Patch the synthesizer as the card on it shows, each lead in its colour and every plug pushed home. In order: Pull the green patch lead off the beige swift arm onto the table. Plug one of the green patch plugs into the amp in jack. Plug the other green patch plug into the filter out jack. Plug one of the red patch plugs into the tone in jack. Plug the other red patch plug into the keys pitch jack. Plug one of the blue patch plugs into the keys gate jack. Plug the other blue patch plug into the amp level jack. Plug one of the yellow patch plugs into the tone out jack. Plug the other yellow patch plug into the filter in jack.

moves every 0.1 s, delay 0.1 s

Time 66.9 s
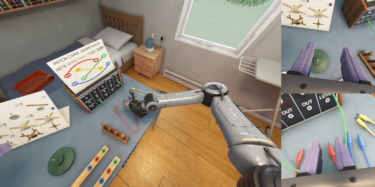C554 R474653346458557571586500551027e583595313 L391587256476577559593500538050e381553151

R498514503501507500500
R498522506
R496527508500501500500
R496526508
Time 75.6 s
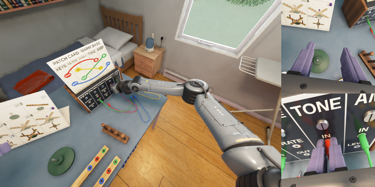C554 R445648371437557553565500576011e561592315 L391587256476577560593500538050e381553151

hold
R500500499500500500510
R500500499500500500509
hold
R501500500
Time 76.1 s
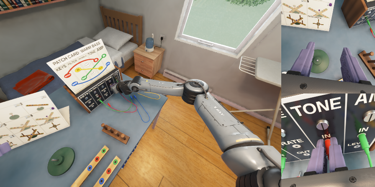C554 R445648371437557553565500576018e561592315 L391587256476577560593500538050e381553151

R503497499
R506493496
R505491487500501500526
R502493473500503500500
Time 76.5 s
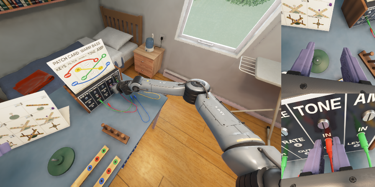C554 R446646370437557553565500576020e563591315 L391587256476577560593500538050e381553151

R495498460500505500500
R489504455500508500500
R486514458500507500500
R488526467500505500500
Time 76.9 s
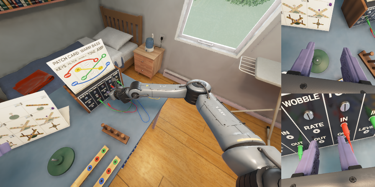C554 R444645354442557558571500571044e562593315 L391587256476577560593500538050e381553151

R493530479
R496522488500501500500
R498512495
R500505498
